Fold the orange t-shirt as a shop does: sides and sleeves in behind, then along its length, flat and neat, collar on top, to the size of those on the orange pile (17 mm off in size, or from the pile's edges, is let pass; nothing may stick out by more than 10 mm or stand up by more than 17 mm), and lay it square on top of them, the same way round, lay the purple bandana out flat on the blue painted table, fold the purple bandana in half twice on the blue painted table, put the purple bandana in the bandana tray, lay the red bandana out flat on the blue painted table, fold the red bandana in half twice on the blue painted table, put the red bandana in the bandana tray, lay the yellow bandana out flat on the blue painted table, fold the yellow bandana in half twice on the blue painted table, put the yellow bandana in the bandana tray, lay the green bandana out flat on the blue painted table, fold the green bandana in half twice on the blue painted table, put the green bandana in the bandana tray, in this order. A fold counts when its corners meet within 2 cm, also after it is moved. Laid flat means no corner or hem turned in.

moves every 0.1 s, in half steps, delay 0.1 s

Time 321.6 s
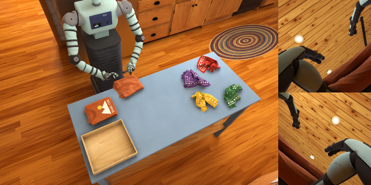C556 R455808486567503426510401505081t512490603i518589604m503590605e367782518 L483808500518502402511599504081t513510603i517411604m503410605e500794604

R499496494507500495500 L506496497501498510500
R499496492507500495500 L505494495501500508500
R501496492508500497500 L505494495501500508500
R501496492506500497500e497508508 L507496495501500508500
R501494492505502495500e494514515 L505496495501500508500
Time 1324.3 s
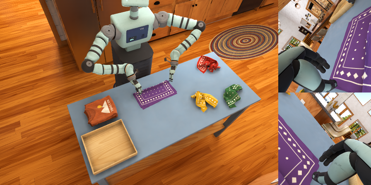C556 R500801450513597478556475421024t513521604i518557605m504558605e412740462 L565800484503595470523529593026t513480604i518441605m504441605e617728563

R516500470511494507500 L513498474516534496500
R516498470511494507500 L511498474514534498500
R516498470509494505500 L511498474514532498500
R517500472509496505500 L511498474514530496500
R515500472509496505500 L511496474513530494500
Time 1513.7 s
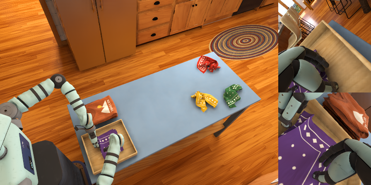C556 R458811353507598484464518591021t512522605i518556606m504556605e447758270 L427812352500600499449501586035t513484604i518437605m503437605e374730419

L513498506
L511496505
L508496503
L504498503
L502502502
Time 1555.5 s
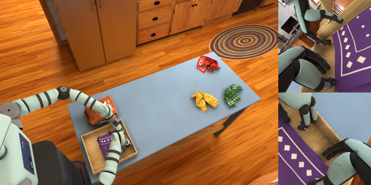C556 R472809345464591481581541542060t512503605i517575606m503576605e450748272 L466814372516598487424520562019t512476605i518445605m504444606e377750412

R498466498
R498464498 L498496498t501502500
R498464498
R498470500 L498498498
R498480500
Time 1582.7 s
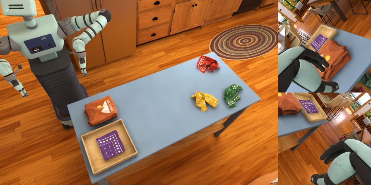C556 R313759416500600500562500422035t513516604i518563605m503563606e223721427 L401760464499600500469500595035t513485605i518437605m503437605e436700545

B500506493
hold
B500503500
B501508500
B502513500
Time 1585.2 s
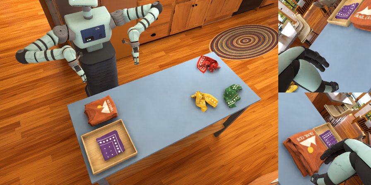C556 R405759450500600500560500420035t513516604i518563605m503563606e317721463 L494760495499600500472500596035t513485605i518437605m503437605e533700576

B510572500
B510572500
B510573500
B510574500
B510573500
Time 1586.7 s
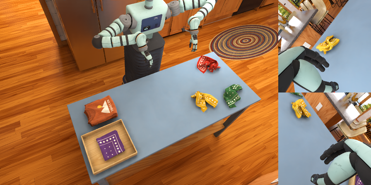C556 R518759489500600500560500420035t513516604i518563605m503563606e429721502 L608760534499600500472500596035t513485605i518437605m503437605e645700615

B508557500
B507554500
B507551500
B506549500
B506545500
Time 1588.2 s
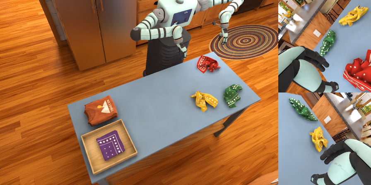C556 R581759511499600500560500420035t513516604i518563605m503563606e492721524 L670760556499600500472500596035t513485605i518437605m503437605e708700637

hold
hold
R500500502t500499500i500501500m500501500 L496498500i500499500m500499500
R509504505500502500500t500496500i500504500m500503500 L500500500t500503500i500496500m500496500
R521508507500504500500 L504504500
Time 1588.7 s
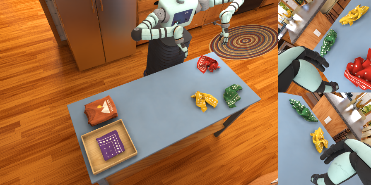C556 R582759511500600500560500420035t513516604i518563605m503563606e494722524 L671760556499600500472500596035t513485605i518437605m503437605e709700637

R531510510500506500500 L508506497t500503500
R538516515500508500500 L509508495500498500500
R544522517498510500500 L509510493
R550526516498510498500 L507512493
R555526519500510498500 L509514493500498500500
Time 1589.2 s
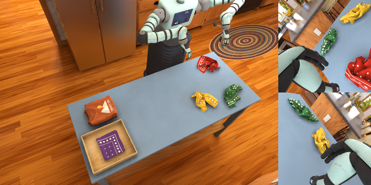C556 R591764514499600500555500416042t513512604i518567605m503566606e505725518 L673762554499600500471500596042t512488605i518433605m503433605e709702636

R559530521500512500500 L511516491
R563534520500512500500 L513518490
R565534522500512498500 L515518490500498500500
R563536522498512498500 L513518490
R561536521498512498500 L513518488498498498500
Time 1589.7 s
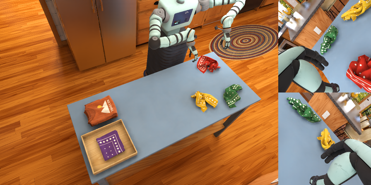C556 R608774519500600500545500411042t513512604i518567605m503566606e527731513 L677768551499600501469499595042t512488605i518433605m503433605e710704634

R561538521500512498500 L512520486498498498500
R559538519500510498500 L512518486500498500500
R555536519500508498500 L515518488500496500500
R549536518500508498500 L513520488
R542536515500506500500e549534518 L511520489
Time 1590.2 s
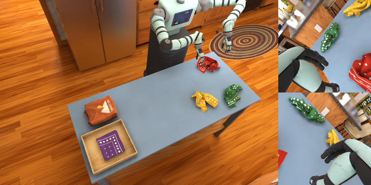C556 R626785524500600499536499407042t513512604i518567605m503566606e549737515 L681774547499600500467500594042t512488605i518433605m503433605e711708631

R534532512500504500500 L511518489500498498500
R528530511 L511516489
R521532509 L511514489500498500500
R517534508500500498500 L509514491500498500500
R515534506 L507512493
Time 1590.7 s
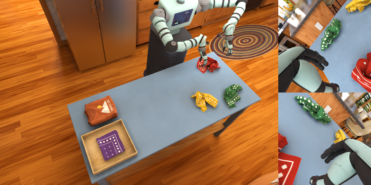C556 R636795527499600500532500405042t513512604i518567605m503566606e559745520 L685780544500600500466500594042t512488605i518433605m503433605e711711628

R515536506 L505510493
R513538506 L505508493
R511536505 L503506496500498500500
R509530505 L502502498
R507526505 L500500498
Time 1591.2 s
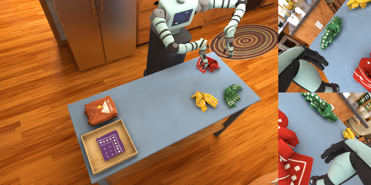C556 R640806528500600499532500405042t513512604i518567605m503566606e563752523 L687783542500600500465499594042t512488605i518433605m503433605e711713626

R504518503
R502510502
hold
hold
hold
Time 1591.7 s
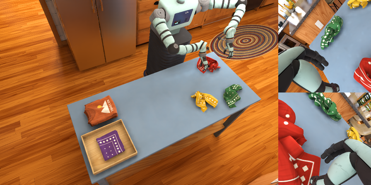C556 R642811528500600499532499405042t513512604i518567605m503566606e565755525 L688784541500600500464499593042t512488605i518433605m503433605e711714626

hold
hold
hold
L496496500
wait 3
R498500502
R498502502
R500506502
R502508502
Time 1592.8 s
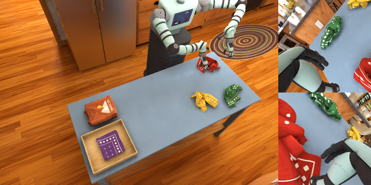C556 R642812529500600499532499405042t513512604i518567605m503566606e565755525 L687784541500600500464499593042t512488605i518433605m503433605e711714626

R502510502498498500500
R500510502
R500508504
R500506504
R498504502
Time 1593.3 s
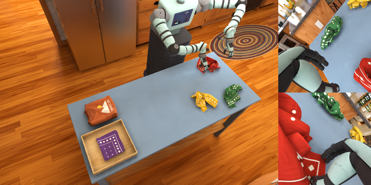C556 R643815529500600499533499406042t513512604i518567605m503566606e566757527 L687784541500600500464499593042t512488605i518433605m503433605e711714626

hold
R498500500
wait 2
R496498500
Rm500501499
hold
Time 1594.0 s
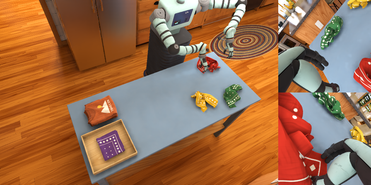C556 R643816529500600499533499406042t513512604i518567605m503567605e566757527 L687784541500600500464499593042t512488605i518433605m503433605e711714626

hold
hold
hold
hold
R498498502
R498500502
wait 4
R496502500
hold
hold
Rt500502500i500498500m500498500
Rt500503500m500499500
R498500500t501508499i500495499m500498500
Rt501512499i500493499m500497500
Ri500493499
Rt500509499i500494500m500496500
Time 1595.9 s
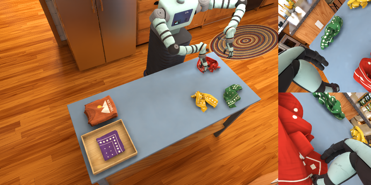C556 R643816529500600499533499406034t513517604i518563605m503565605e566757527 L687784541500600500464499593042t512488605i518433605m503433605e711714626

Rt500507499i500495500m500496500
R496500502t500506499i500496500m500496500
Ri500496500m500496500
Rt500501500i500498500
R498502500
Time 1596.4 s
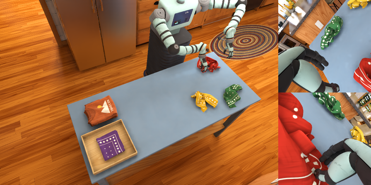C556 R643816529500600499533499406019t513527603i518556604m503560605e566758527 L687784541500600500464499593042t512488605i518433605m503433605e711714626

Rt500498501
Rt500500501i500499500m500498500
R496500502t500504499i500496499m500497499
Rt500506498
Ri500496499m500497499
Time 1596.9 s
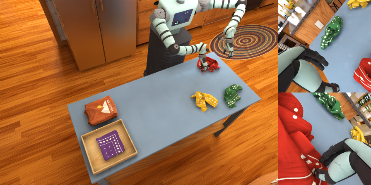C556 R643817529500600499533499406015t513528603i517554604m503557604e566758527 L687784541500600500464499593042t512488605i518433605m503433605e711714626

R498500500t500504499m500498500
hold
Ri500499500
R496500502i500498500m500499500
R496502500t500502500m500498500
hold
Ri500499500
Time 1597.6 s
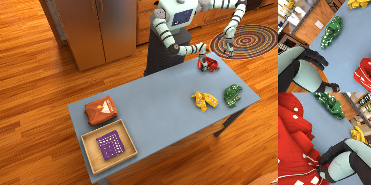C556 R643817529500600498533499406005t514533602i517549603m503553603e566758527 L687784541500600500464499593042t512488605i518433605m503433605e711714626

Rt500502500i500498500m500499501
R498500502
Rm500499500
Rt500502499i500498500m500498500
R496502502
hold
Rt500502500i500498500
hold
R496500500
Rt500503499i500498499m500499500
Ri500497499m500498500
hold
Rt500503499
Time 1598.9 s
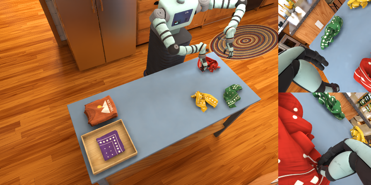C556 R643817529500600499533499406000t514536602i518546604m504550604e566758527 L687784541500600500464499593042t512488605i518433605m503433605e711714626

R498502502
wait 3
R498496500t501509497i499494498m500498499
R498494502t501512495i499492497m500496499
R498490502t501512495
R496484502i500492497
R496482500m500497499
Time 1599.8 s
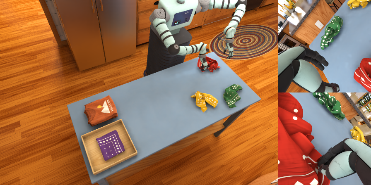C556 R644816529500600499533499406000t513539601i517545604m503547604e566757527 L688784541500600501464499593042t512488605i518433605m503433605e711714626

R498480500m500496499
R498478502t502511495i499491496
R498478500
R496478499m501496498
R494478497
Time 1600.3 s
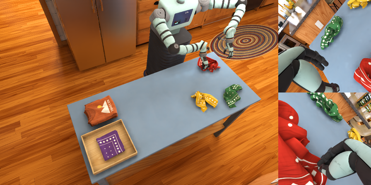C556 R644811529500600499533499406000t512539601i517545604m503546604e566755526 L687784541500600500464499593042t512488605i518433605m503433605e711714626

R491476491
R488476487
R486474486502500500500
R484472482
R481474480
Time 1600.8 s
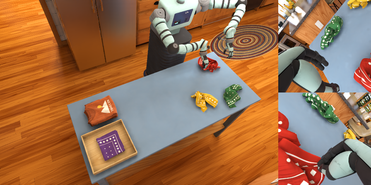C556 R641805526500600499533499406000t513539601i517545604m504546604e563752524 L687784541500600500464499593042t512488605i518433605m503433605e711714626

R479474478500502500500
R477474479
R477476479
R475480479502502500500
R475482481
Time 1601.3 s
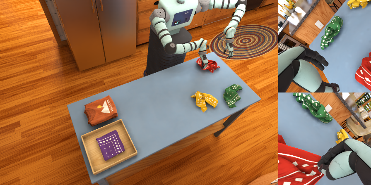C556 R636799520500600500532500405000t513539601i517545604m504546604e557748520 L687784541500600500464499593042t512488605i518433605m503433605e711714626

R473484481
R469484480500502500500
R463486478e468484488
R461486477500502500500
R459486475
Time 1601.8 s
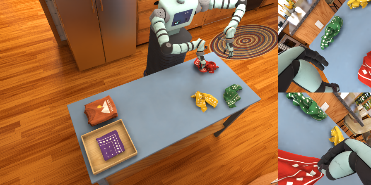C556 R629795514501600501531500405000t513539601i517545604m504546604e549745516 L687784541500600500464499593042t512488605i518433605m503433605e711714626

R459486475500502502500
R461488479500504502500
R468490482
R476492487
R483494492
